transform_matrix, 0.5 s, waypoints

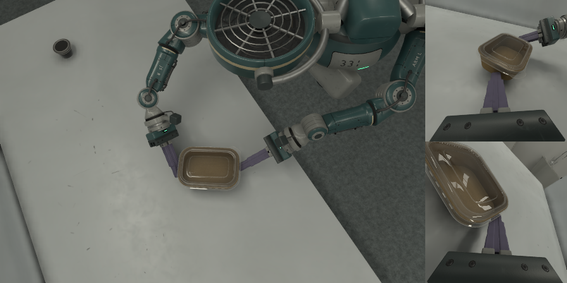R 360 -492 55, 80 29 -53, 57 -66 49, 0. L 349 -304 53, 28 -84 -46, -86 -43 28, 0. Camera 671 -319 1032, -38 -7 -92, 2 100 -8
right matrix: 0.208 0.566 0.798 0.360 0.689 -0.664 0.291 -0.492 0.694 0.489 -0.528 0.055; gripper: 0.000
left matrix: 0.431 -0.858 0.280 0.349 -0.315 -0.434 -0.844 -0.304 0.845 0.276 -0.457 0.053; gripper: 0.000

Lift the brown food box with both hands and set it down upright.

right matrix: 0.336 0.426 0.840 0.325 0.632 -0.763 0.134 -0.477 0.698 0.486 -0.526 0.047
left matrix: 0.415 -0.879 0.234 0.356 -0.332 -0.386 -0.860 -0.298 0.847 0.279 -0.452 0.045
